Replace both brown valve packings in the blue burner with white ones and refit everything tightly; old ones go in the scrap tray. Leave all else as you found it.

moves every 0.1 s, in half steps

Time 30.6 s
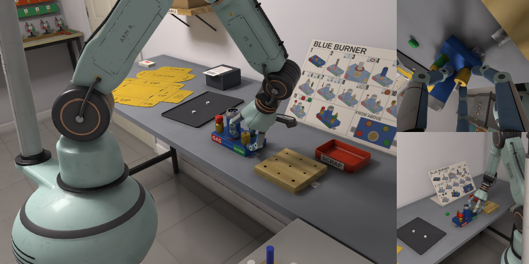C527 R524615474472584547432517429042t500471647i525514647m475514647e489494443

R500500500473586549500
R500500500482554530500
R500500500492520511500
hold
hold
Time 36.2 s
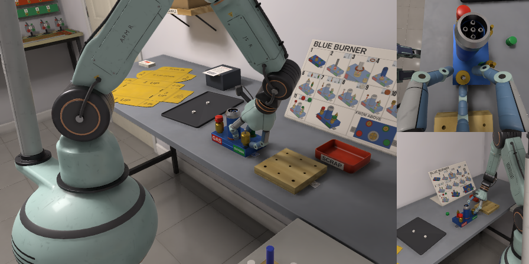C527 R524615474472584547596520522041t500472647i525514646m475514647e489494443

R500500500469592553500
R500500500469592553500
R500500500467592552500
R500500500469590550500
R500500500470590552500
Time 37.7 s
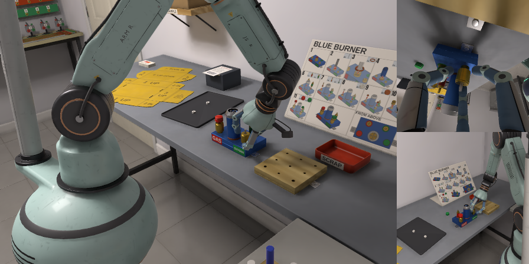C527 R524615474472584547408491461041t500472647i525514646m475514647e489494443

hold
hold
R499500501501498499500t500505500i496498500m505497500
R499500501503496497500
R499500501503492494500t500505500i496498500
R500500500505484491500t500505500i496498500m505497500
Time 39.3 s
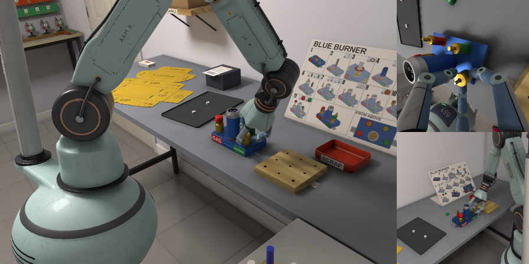C527 R523615474472584547536554424024t500480647i518511646m483509646e488494443

R500500500531410450500t500505498i498495499m505499499
R500500500533410448500t500506498m506499499
R501502501533408448500t500507497i496497498m507498498
R500502503531410450500t500508497i495497498m509498498
R502502504531408447500i494497497m510498497
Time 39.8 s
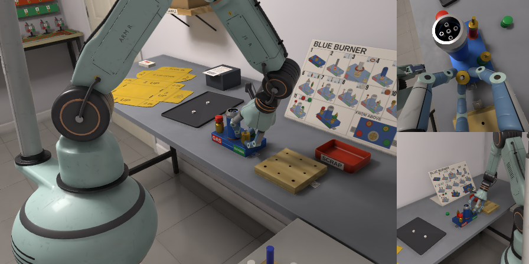C527 R523615474472584547595533498024t500480647i518510646m481507646e488494443

R502502504531408447500m510500498
R500502506533408448500i493495497m510501498
R499502504531410450500i493493496m511502498
R499502504531408450500
R499502504531408450500
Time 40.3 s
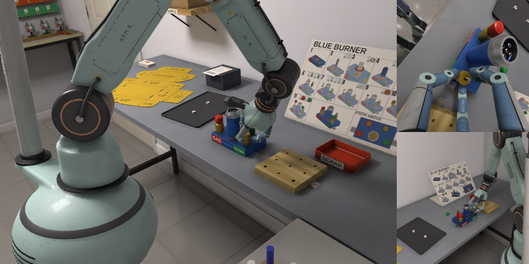C527 R523615474472584547564480574024t500481646i519511647m483510647e488494443

R500502503533408448500
R500502503533408448500
R499502504530410448500i492494496m507496497
R500502506531410447500
R500504506533408448500m507494496
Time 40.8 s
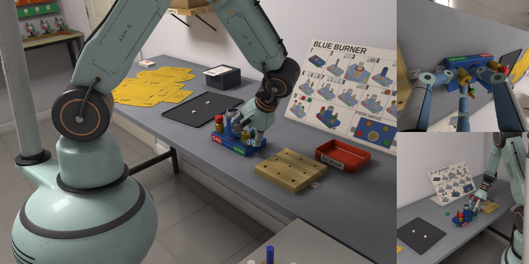C527 R523614474472584546482448583024t500481646i518511646m484512647e488493443

R499504504530414454500
R497502506519446471500
Rt500506498i495496498
hold
hold
R497502503t500503499i497499499m505497498
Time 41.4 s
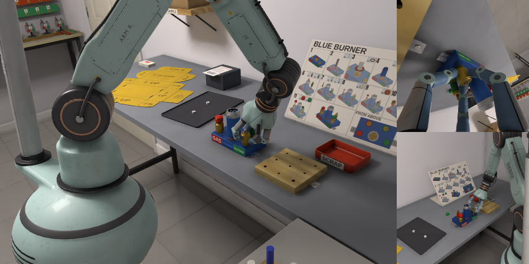C527 R524615474472584547432449552024t500481646i518509646m482511647e488494443

R497502503500504503500t500501500i499500500m500501500
R499502501497510506500t500498500i502501500m498501500
R499502501496518510500t500496500i504502500m496502500
R499502501490530519500t500492500i507504500m492504499
R499502501485546527500t500491500m494503499
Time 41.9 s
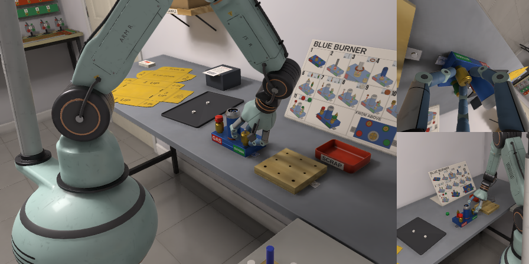C527 R524615474472584547448446566036t500474646i523512646m477514647e488494443

R500500500478566537500i503503500m496501499
R500500500473582546500t500498501i501501501m499500500
R500500500471590550500
R500500500470590552500t500501500
R500500500469590553500
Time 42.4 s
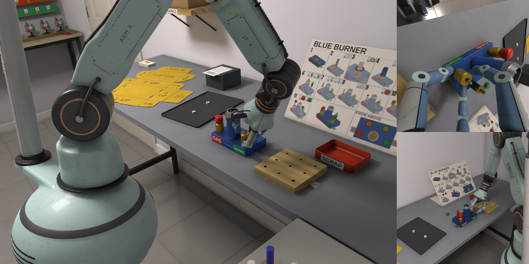C527 R524615474472584547533462586042t500471647i525514647m475515647e488494443

R500500500469592553500
R500500500469592553500
R500500500470592552500
R500500500469592550500
R500500500469594553500
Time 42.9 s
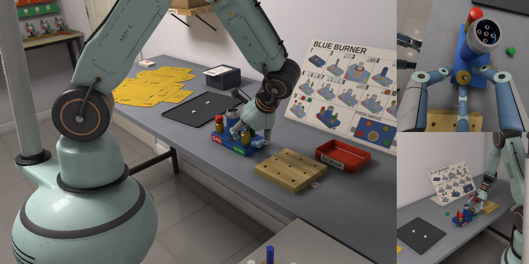C527 R524615474472584547594514530042t500471646i525514647m475515647e488494443

R500500500469592553500
R500500500470590552500
R500500500470590552500
R500500500469590550500
R500500500469592550500
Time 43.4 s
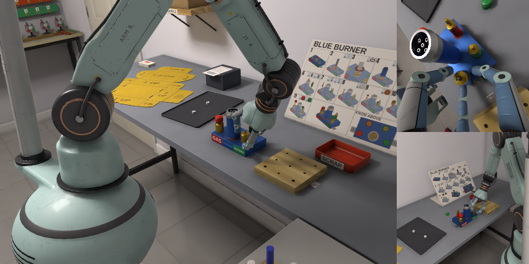C527 R524615474472584547565552445042t500471646i525514647m475515647e489494443

R500500500470592552500
R500500500470590552500
R500500500470590552500
R500500500470590552500
R500500500469590550500
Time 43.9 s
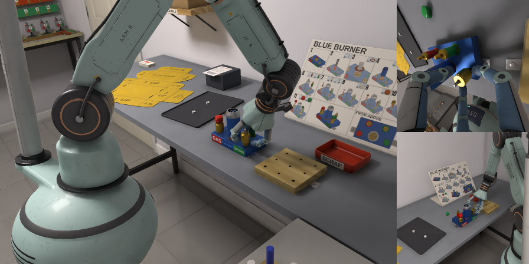C527 R524615474472583547474541413042t500471646i525514647m475515647e489494443

R500500500469592550500
R500500500469592553500
R500500500469592553500
R500500500471584547500
R500500500482554530500
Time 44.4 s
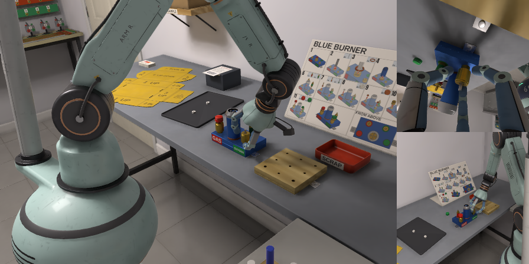C527 R524615474472584547409493458042t500471646i525514647m475515647e488494443

hold
hold
hold
R499500501501498499500t500505500i495498500m505497500
R499500501500496497500
R499500501503490494500i495497500m505497500
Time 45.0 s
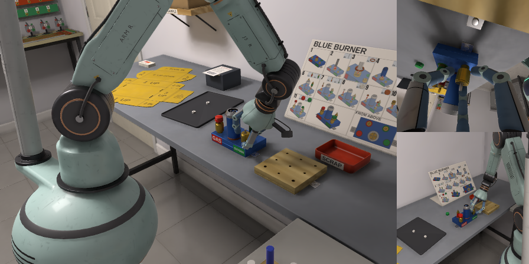C527 R523615474472584547408492461035t500474646i522513647m478513647e488494443

R499500501505484491500t500505500i495497499m505497499
R500500500510470484500i498499499m505497499
R500498500516454474500t500505500i500500499m505497500
R501500501522436463500t500505500i500499500m501500500
R501500501529418453500t500501500m502500500
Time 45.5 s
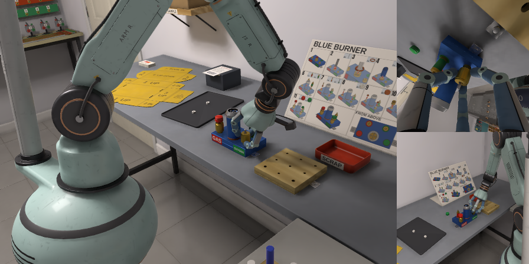C527 R523615474472584547428515432027t500480647i520513647m482510647e488494443

R500500500530410448500t500503498i494495498m506497497
R500500500530408448500t500505497i490492495m510494495
R500500500530408448500t500506497m508495496
R500500500531410450500i492492496
R500500500533408448500t500507497i494493497m507497497
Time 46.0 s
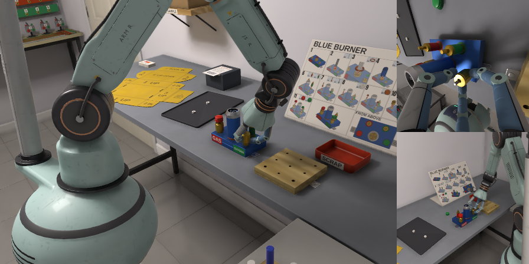C527 R523615474472584547516552416025t500479647i518512646m483509646e488494443

R500498500533408448500t500507497
R501498501531410450500t500506497i497496498m506499498
R501500501531408447500t500505498i498497499m505499499
R501502501531406447500t500507497i497498499m507499498
R500504503531408450500i496498499m509498497
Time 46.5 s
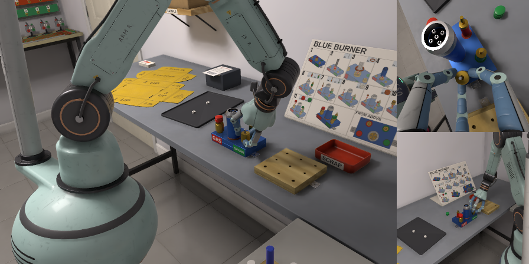C527 R523614474472584547589540480025t500479647i518510646m481508646e488493443

R500502503531408450500i495497498m510498497
R502502504533408448500m510500498
R500502506533408448500i494494497m510502498
R500502506531410450500m511503498
R499500504533408448500
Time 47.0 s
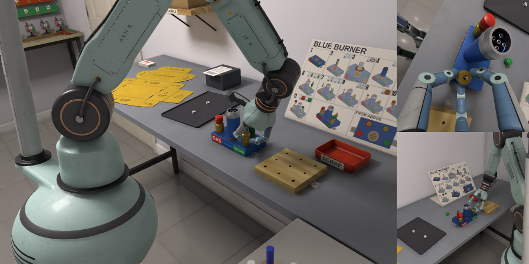C527 R524615474472584547578491563024t500481646i518513647m482507646e488494443

R499500504533406448500
R499500504531410450500
R500502503531408447500
R500502503531408447500i493493496m507496497
R499502504533408448500
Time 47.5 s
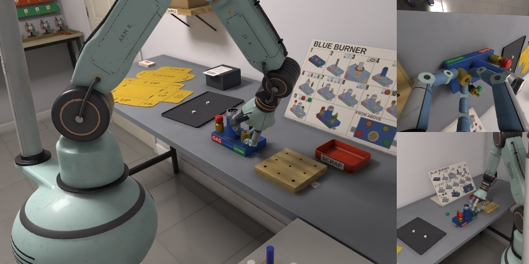C527 R524614474472584547491450586024t500481645i518512647m485512646e488493443

R499504504533408448500
R499504504529416453500i493496497m506495497
R499502504518446470500
R497502506507480490500
Ri494498498m505495497
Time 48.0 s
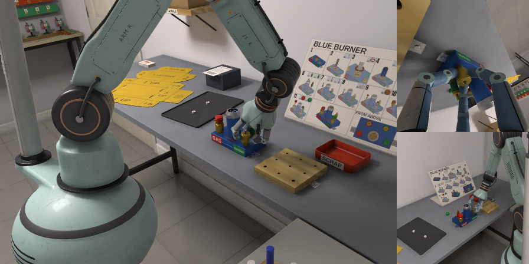C527 R524614474472584547432449552023t500480646i518509646m485510646e488493443

hold
Rt500505499i496499499m504496498
R499502504501502501500t500502499i499499499m501499499
R500502503500506503500t500499500i501500500m499501500
R499502501497510506500t500497500i503501500m497502500
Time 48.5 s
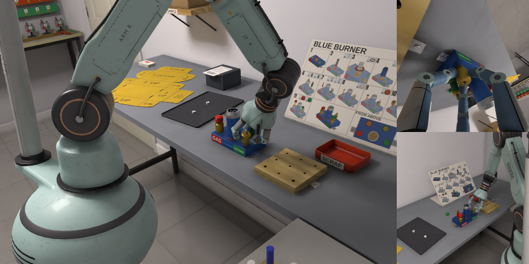C527 R524614474473584547433448553025t500479646i518510646m484510646e488493443

R499500501496516510500t500495500i504503500m496503500
R500500500490530519500t500492500i507505500m492504500
R500500500484546526500i505504501
R500500500478564537500t500497500i503502501
R500500500473574540500m498500500
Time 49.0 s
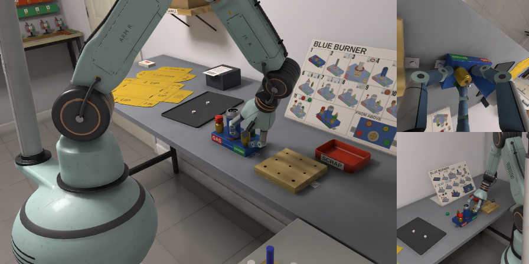C527 R523614474472584547460445573041t500471646i525514646m476514646e488494443

R500500503471550519500
R496498507467520494500
R493496507467502482500
R496496504466498481500
R497498503466500481500
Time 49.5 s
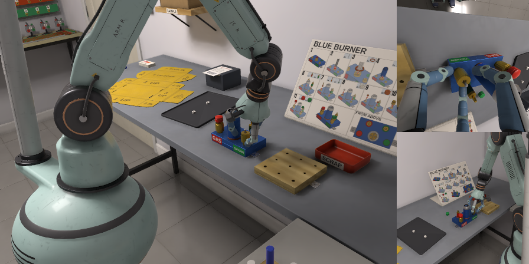C527 R523614475484595527487471595042t500471646i525514647m475514646e479488448

R499498504467500479500
R497498506466500481500
R497498506468500481500
R499498504481500488500
R500500500493500496500
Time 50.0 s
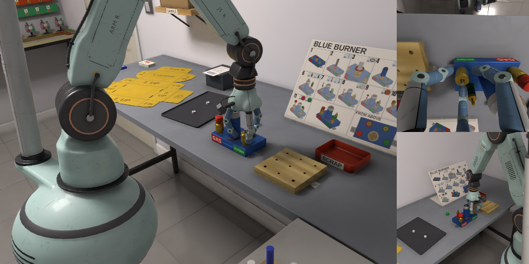C527 R523614475500600502485498599042t500471646i525514647m475514646e471485454

hold
hold
Rt500504500i496498500m504498500
hold
R500502500t500504500i496498500m504498500
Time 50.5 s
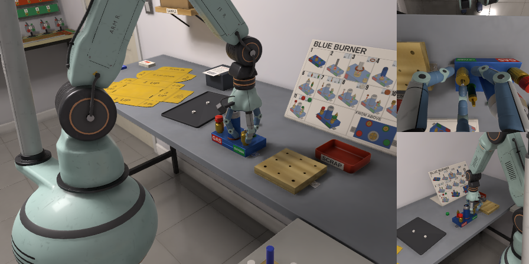C527 R523614475500600500485500599038t500473646i523513647m477513646e471485454

Rt500504500i496498500m504498500
Rt500504500i496498500m504498500
Rt500504500i496498500m504498500
Rt500504500i496497500m504498500
Rt500504500i496497500m504497500
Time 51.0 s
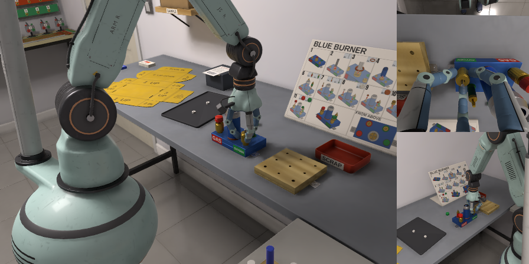C527 R523614475500600500485500599024t500480646i517510647m483510647e472485454

Rt500502500i499500500m500499500
Rt500502499i495498498m504497498
Rt500505497i491495495m508495495
Rt500508496i488493494m512494494
R500500500500498500500i490493495
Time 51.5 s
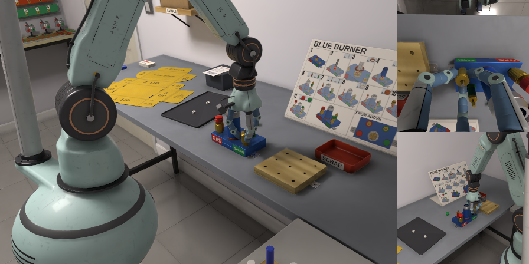C527 R523614475500600500485500599021t500481646i516509646m484509646e472485454

R500500500500486500500i490494495
R500500500500470500500m510495495
R500498500500446500500
R500498500500426500500
R500500500500416500500
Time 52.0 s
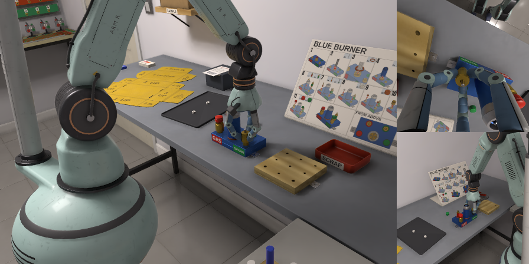C527 R523614475500600500442500582021t500481646i516509646m484509646e472485454

R500500500501422501500
R500498500501450501500
R500494500
R500492500
R500494500
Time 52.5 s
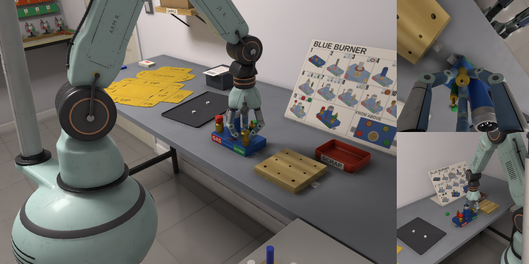C527 R523613475500600500421500561021t500481646i516509646m484509646e471485454

hold
hold
R500484500500504500500
R500470500500512500500
R500470500499524499500
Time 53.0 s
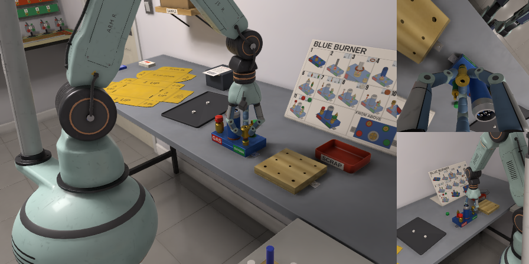C527 R523610475500600500423500564021t500481646i516509646m484509646e469483453

R500476500499532499500
R500476500500538500500
R500476500500536500500
R503466503500526500500
R507456510500516500500
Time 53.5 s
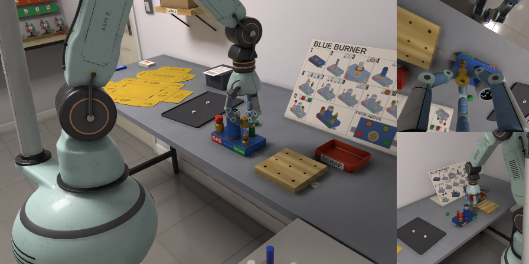C527 R523601475500600500447500585021t500481646i516509646m484509646e464481451

R527462529500508500500
R551478554
R564508569
R568534574
R568548574
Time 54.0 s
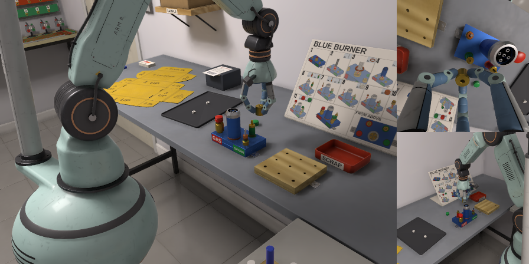C527 R538601491500600500449500586021t500481646i516509646m484509646e473487457

R565556571
R555566558
R542574546
R525572526
R510562510
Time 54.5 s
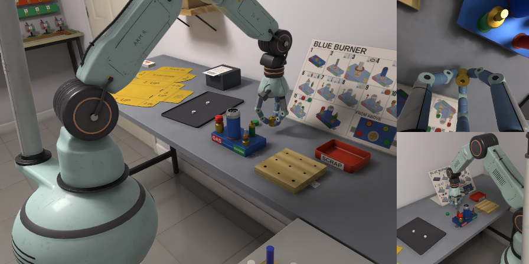C527 R549619504500600500449500586021t500481646i516509646m484509646e488504468

R501544501
R499526499
R500512500i490493495
hold
hold
hold
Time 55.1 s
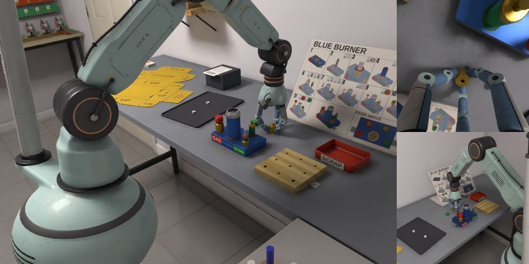C527 R549624504500600500449500586021t500481646i516509646m484509646e491507470

Rt500504499i495497498m505498498
Rt500501500i499500500m500500501
Rt500498500i502501500m498501500
Rt500496500i503502500m497502500
hold
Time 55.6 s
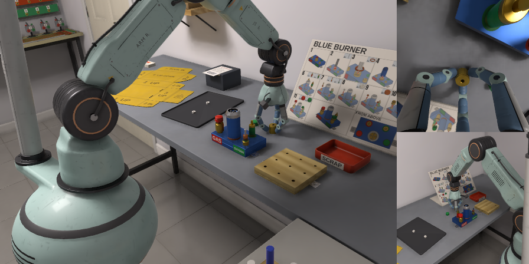C527 R549624504500600500449500586027t500477646i518510647m482510646e491507470

Rt500498500i503502500m498501500
Rm498501500
Rt500499500i502501500m498501500
R500490500
R500470500
R496444496
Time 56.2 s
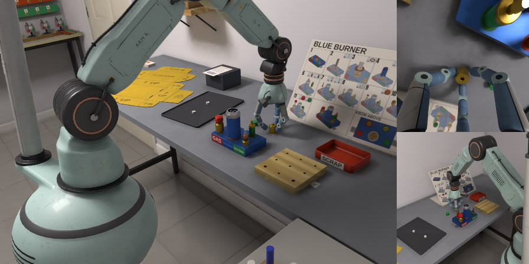C527 R549622504500600500449500586032t500476646i521512647m479512646e490506469

R491420489
R475414474
R458422454
R444438438
R435450429
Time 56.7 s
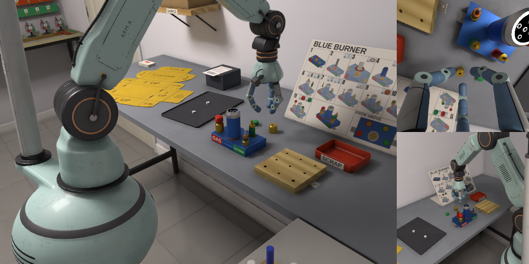C527 R540601494501600501449500586033t500475646i521512647m479512646e477490460

R431464425
R431476425
R438502435
R454540453
R474566472
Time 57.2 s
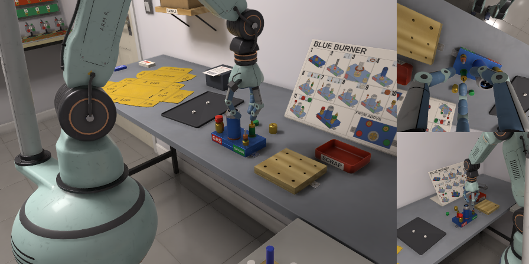C527 R525598477501600501449500586033t500475646i521512647m479512646e464480450

R491566489
R497556497
R500542500
R500528500
R500512500
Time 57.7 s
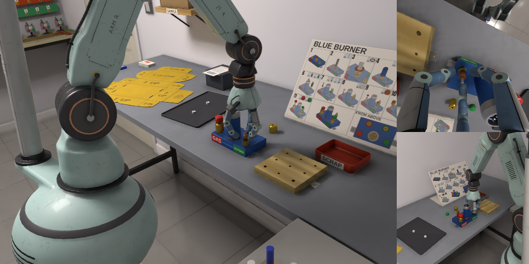C527 R523613475500600500449500586033t500475646i521512647m479512646e471485454

hold
hold
Rt500504500i495498500m504498500
hold
Rt500504500i495497500m504498500
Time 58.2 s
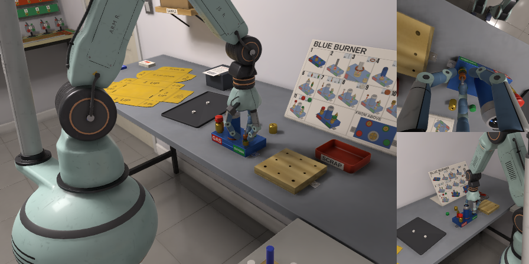C527 R523614475500600500449500586027t500478646i518511647m481511647e471485454

Rt500504500i495497500m504498500
Rt500504500i495497500m504498500
Rt500504500i495497500m504498500
Rt500504500i495497499m504497500
Rt500504500i495497499m504497500
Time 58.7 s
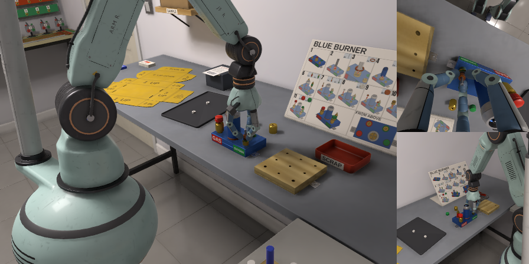C527 R523613475500600500449500586013t500485646i511506647m487507647e471485454

Rt500504500i495497500m504497500
Rt500500499i499499499m502499499
Rt500503498i495497497m506497497
Rt500504498i494497496m506497496
R500496500i495497497m505497497
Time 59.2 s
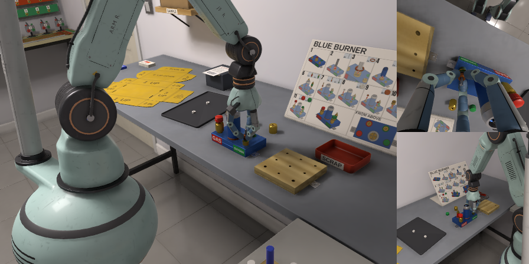C527 R523613475500600500449500586010t500485646i510505646m489507646e471485454

R500486500
R500472500
R501460501
R513456504i495498497
R536462509
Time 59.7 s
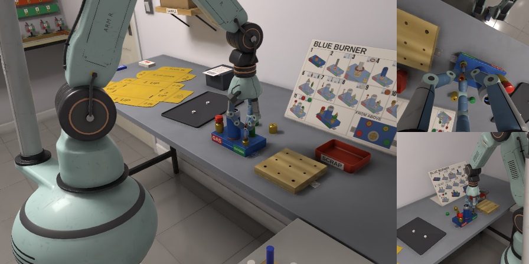C527 R524605475500600500449500586010t500486646i510505646m489507646e467482452

R561480517
R583504524
R593520528
R597528526
R590534525
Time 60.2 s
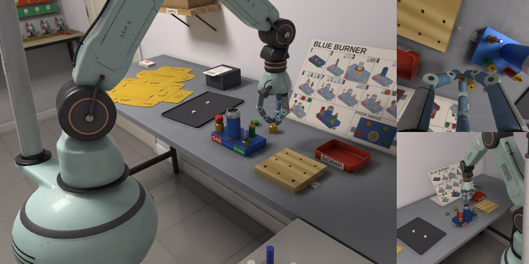C527 R548607482500600500449500586010t500486646i510505646m488507646e481492456

R581542522
R558546517
R530544509
R510530504
R501512501
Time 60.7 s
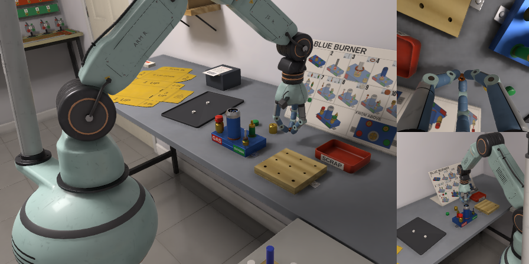C527 R558617486500600500449500586010t500486646i510505646m488507646e493504460

hold
hold
hold
R500516500
R500532500
R500538500
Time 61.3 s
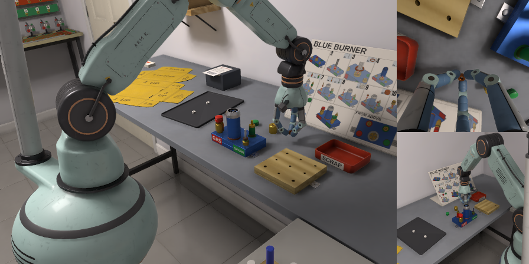C527 R558619486500600500449500586010t500486646i510505646m488507646e494505461

R499534499
R499524499
R499516499
hold
hold
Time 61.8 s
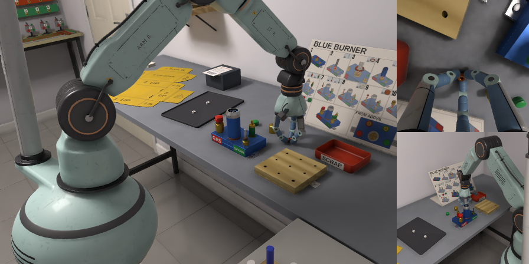C527 R558626485500600500449500586010t500486646i510505646m489507646e496508461

Rt500502499i498499499m502498499
Rt500499500i499500500m501500500
Rt500498500i502501500m498501500
Rt500496500i504502500m496502500
Rt500494500i507504500m494503500
